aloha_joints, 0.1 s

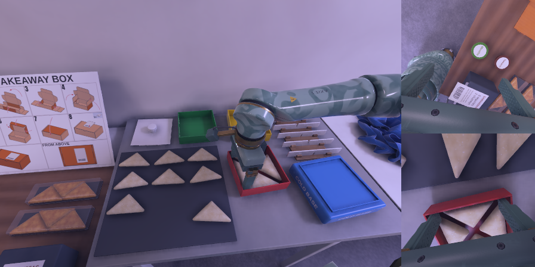R joints 100 57 -101 126 -128 96 -38, 414 -233 38, -1 0 -100, 98 -20 -1, 97. L joints 127 108 -98 138 148 -135 -9, 285 429 155, -1 0 -100, 100 0 -1, 110. Torso joints 236. Base. Head -21 46. Camera 187 -28 471, 66 -25 -71, -35 -94 0
[2.222, 1.890, -1.711, 2.403, 2.576, -2.360, -0.150, 1.00, 1.743, 0.999, -1.761, 2.200, -2.229, 1.678, -0.666, 0.88, 0.236, 0.000, 0.000, 0.000, -0.358, 0.795]

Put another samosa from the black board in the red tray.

[2.222, 1.890, -1.711, 2.403, 2.576, -2.360, -0.150, 1.00, 1.743, 0.999, -1.761, 2.200, -2.229, 1.679, -0.666, 0.93, 0.236, 0.000, 0.000, 0.000, -0.355, 0.795]
